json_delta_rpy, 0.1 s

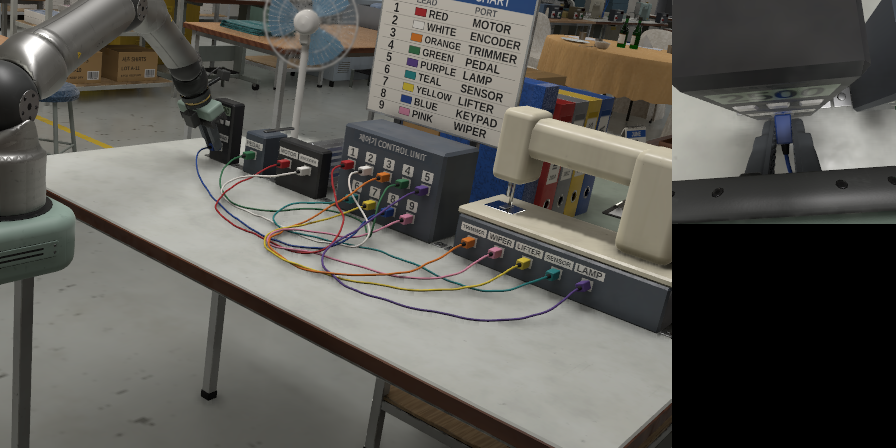R 772 305 849, 49 -1 -87, -1 -100 1, 15. Base. Camera -619 -1156 1364, 75 57 -32, 64 -76 14

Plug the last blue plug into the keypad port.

{"arm": {"grip": 0.27}}
